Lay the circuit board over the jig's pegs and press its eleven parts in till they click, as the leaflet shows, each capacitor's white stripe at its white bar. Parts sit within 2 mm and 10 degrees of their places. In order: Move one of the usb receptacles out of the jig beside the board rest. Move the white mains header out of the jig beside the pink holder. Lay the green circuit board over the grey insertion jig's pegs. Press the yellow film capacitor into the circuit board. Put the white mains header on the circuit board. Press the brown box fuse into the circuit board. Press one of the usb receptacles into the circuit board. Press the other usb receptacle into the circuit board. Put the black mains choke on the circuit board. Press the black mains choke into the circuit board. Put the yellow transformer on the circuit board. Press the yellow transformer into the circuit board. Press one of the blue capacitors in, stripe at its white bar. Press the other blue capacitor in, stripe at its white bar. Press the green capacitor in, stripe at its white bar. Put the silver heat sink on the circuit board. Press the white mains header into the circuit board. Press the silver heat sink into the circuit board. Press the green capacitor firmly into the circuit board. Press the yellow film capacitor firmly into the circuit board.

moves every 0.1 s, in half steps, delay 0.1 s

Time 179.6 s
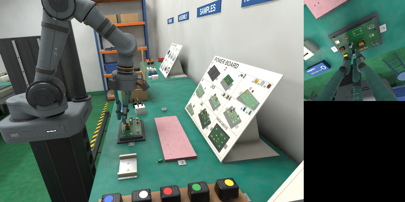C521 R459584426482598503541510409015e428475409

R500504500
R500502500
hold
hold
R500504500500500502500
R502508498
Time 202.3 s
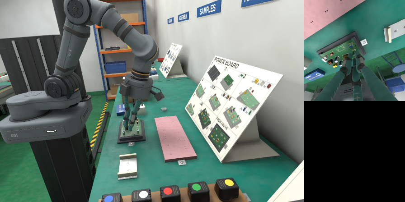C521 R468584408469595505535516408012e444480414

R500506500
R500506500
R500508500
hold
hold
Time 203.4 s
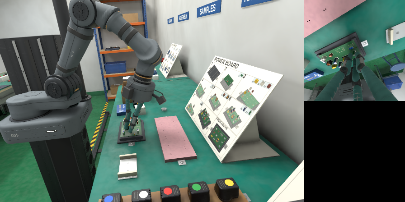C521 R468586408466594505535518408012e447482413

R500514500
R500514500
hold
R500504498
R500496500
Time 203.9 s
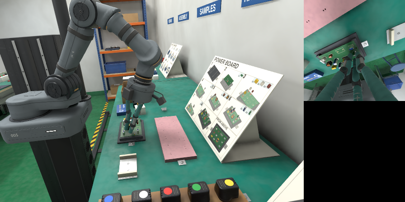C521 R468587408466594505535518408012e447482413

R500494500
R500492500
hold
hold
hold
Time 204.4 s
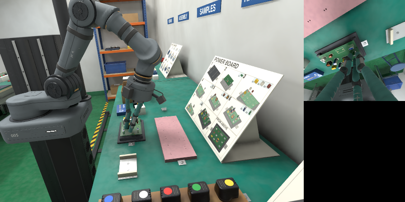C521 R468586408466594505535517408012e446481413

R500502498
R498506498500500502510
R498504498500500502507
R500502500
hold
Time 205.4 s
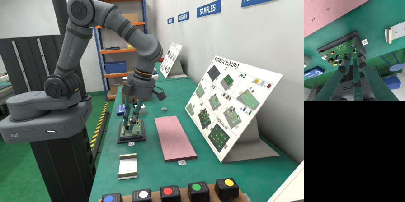C521 R470581410468595505543519412025e444480415

R550492580517436484500
R555498583517430484500
R553500583517428484500
R553500583517426482500
R555500585515426481500
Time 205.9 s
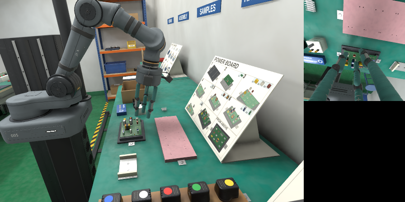C521 R484580432479598502589520460042e446481426

R556500587513426481500
R555502585509426482500
R555500583507426482500
R552500582505428485500
R550502578503432485500
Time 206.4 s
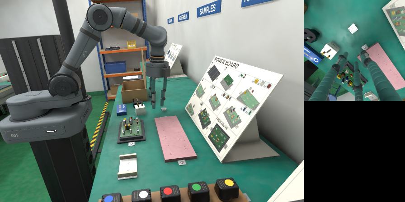C521 R498580455493600500596507528042e451486438

R540514561502448487500
R528526541502464491500
R516534519501482494500
R507534503501494496500
R500522500
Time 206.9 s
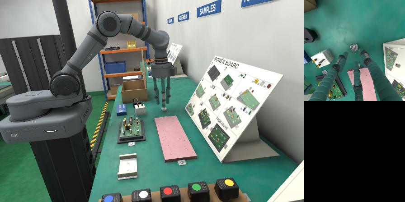C521 R505587465500600499583501555042e454491445

hold
hold
hold
R504510497500502500500
R507520497500504500500
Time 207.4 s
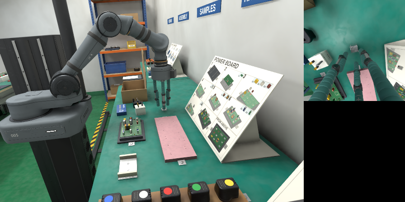C521 R505589464500600500584500555042e455491445

R506524497
R502522500
hold
R500504500
hold
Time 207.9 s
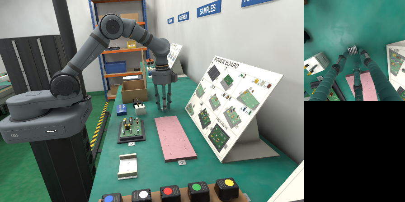C521 R506593464500600500584500553042e456493445

hold
R500500500500500500487
hold
hold
hold
hold
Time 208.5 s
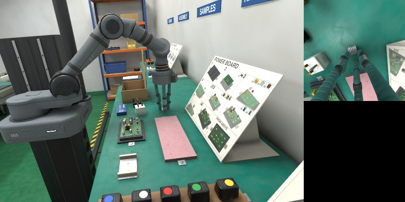C521 R506593464500600500585500553031e456493445

hold
R498484500
R497468496500504502500
R490462478499522506500
R481470455496544513500
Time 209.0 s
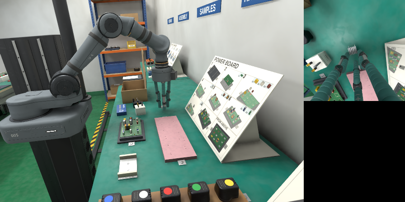C521 R505588462498600500588502548031e455491443

R476484437495558517500
R473496432493566518500
R470500428489570518500
R469500426485570519500
R469500426483568520500
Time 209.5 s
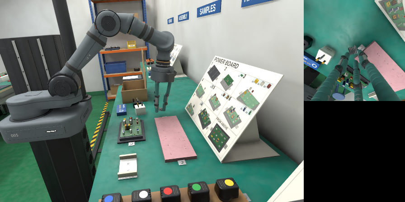C521 R497585444482598498598518489031e457490435

R470502428481568520500
R470500428479566518500
R472500428477564517500
R473502434477560517500
R477504443478552514500
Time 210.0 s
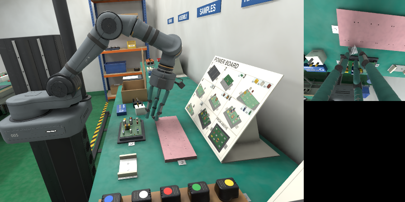C521 R489585425465593497569524432031e461493425

R485510462485534509500
R490516480491518506500
R494512491494508503500
hold
hold
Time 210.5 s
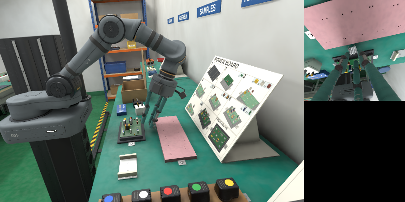C521 R487588420459591496554521418031e463495423

hold
R500506502
R502510502
R504508501
R508502500
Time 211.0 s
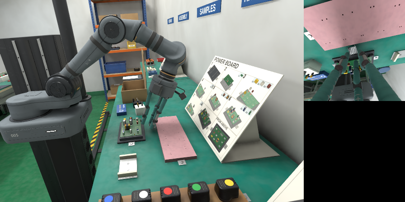C521 R487589420459591496554521419031e464496423

hold
R502500500502500498500
R506496501502500489500
R508492500501500484500
R510490500502498481500e467466508
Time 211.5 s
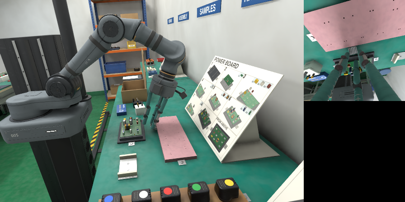C521 R488588420465594496556518419031e461493423

R511492502502500479500e467468508
R511494502502500479500
R512496500502500481500
R512496500502500481500
R513498502501500482500
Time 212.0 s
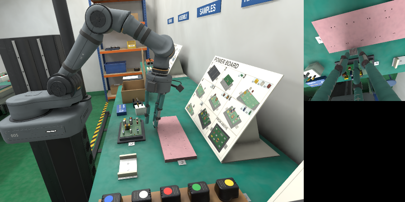C521 R491587420483598499558509419031e452486423

R509500502500500488500
hold
R502500500
hold
R500498500
R498486500
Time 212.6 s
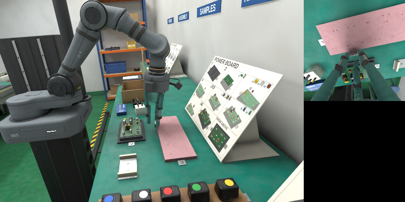C521 R492587420488599498559506419031e450484424

R492472500500500500493
R466468494500500502500
R439474489503500506493
R426484486504502509500
R428496487502502510500
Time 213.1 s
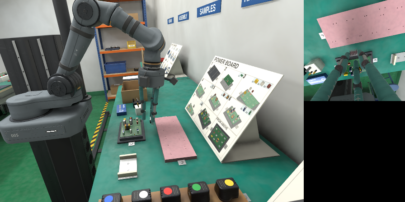C521 R484581419486599500559508419031e441478422

R447508490502500508500
R466510494501500506500
R485506497
hold
hold
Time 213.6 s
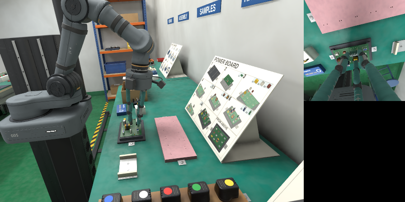C521 R474582417482598501557512419031e438477421

hold
R500506500498500502500
R500510500
R500508502
R500506502
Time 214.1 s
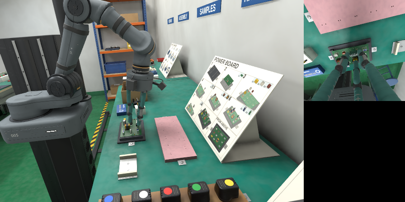C521 R474583417480598500557512419031e439477422

R500506500
R500508500
hold
hold
R498508498
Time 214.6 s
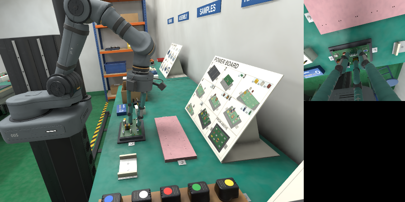C521 R474583418481598500557511419031e439477422

hold
R498506498
R498502498
R498496498
R498496498502500498500
R500498498503498493500
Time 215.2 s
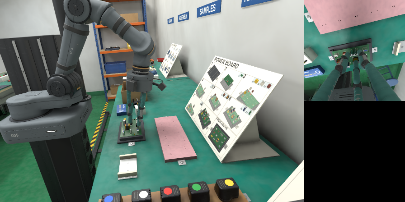C521 R474583418481598501557512419031e439477421

R500502498
R500504500
R500506500
R500506500
R500504500
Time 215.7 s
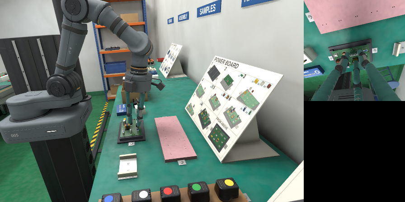C521 R474584417483599501558511420031e438477421

R500502500500500498500
hold
hold
R500504500
R500510502498500502500
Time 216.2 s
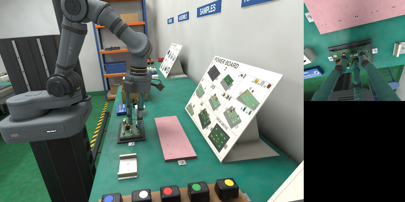C521 R473584417484599501558510420031e438477421

R500512502
R498516500
R498516500
R498512500
R498502500
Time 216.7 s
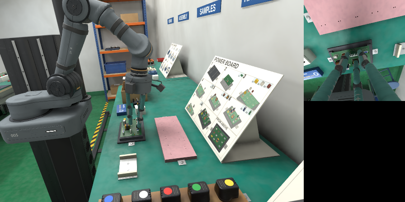C521 R474586417484599500558510419031e439477422

R498496500
R498494500
R498492500
hold
hold
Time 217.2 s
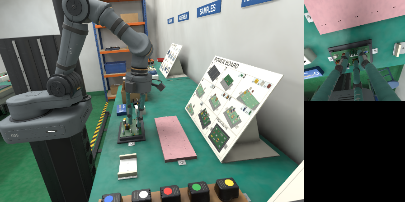C521 R474584417484599501558510419031e438477422

hold
R500504500500500500500
R498506498500500500510
R498504498500500500507
hold
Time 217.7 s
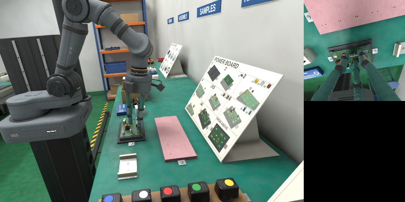C521 R473585417483599501558510420032e438477421

hold
R502498502
R502484502
R500468500500500498540
R500444500499500494540
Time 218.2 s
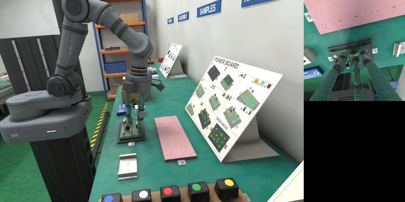C521 R474583417484599501558510420038e436476422

R500428500500500490540
R500420500501500484540
R500422500501500482540
R502440500499500486540
R502462500500500492540
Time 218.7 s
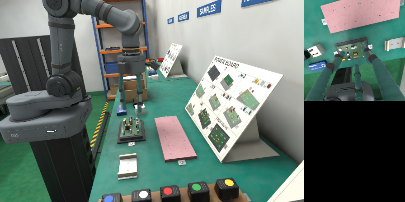C521 R474563417497600500559502419071e419471422

R502482500499500496534
hold
hold
hold
R496510509498504502500
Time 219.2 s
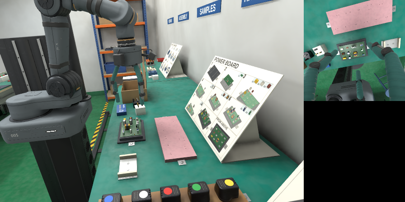C521 R474560417500600500559500419109e417471422

R490522522495510505460
R483538538489518506460
R479550547485522509460
R482552542487518507460
R487550529491512504460
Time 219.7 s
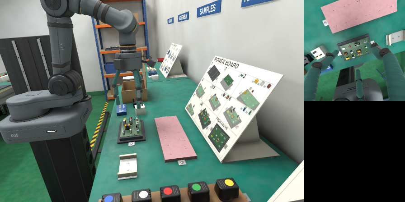C521 R470569426494599492548496412093e421472430

R493548516494506503460
R497548507498504500460
R500542502500502500460
R500532500500500500468
R500518500
